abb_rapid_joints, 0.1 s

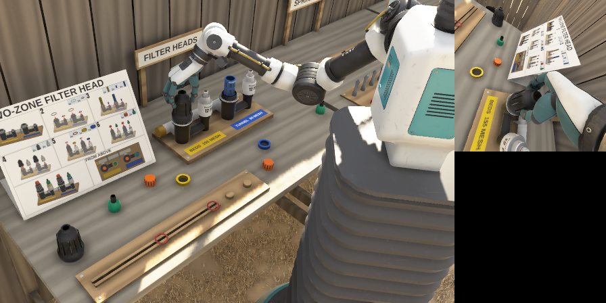R joints 28 21 85 39 -82 -30, 561 -316 175, 0 0 -100, 86 51 0, 47, tips 14 17 124, 24 79 125, 6 79 125, -9 40 61, -21 40 55. Torso joints 460. Base. Camera 348 858 987, 4 -76 -65, -99 -11 6
MoveAbsJ [28.4,20.9,84.9,38.9,-81.5,-30.2], vmax, fine, tool0;
g_MoveTo 47.0;
Set_thumb [13.9,17.1,124.3];
Set_index [24.1,78.7,125.4];
Set_middle [5.7,79.3,124.9];
Set_ring [-9.5,40.1,60.7];
Set_little [-21.0,39.7,54.9];
Set_torso [460.2];
Set_base [0.0,0.0,0.0];

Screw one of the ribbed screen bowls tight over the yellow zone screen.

MoveAbsJ [24.4,14.5,90.2,16.3,-77.6,-3.3], vmax, fine, tool0;
g_MoveTo 32.0;
Set_thumb [17.8,46.5,116.7];
Set_index [22.1,61.1,122.2];
Set_middle [5.4,65.0,121.6];
Set_ring [-9.6,40.2,59.5];
Set_little [-20.9,39.9,53.4];
Set_base [0.0,0.1,0.0];
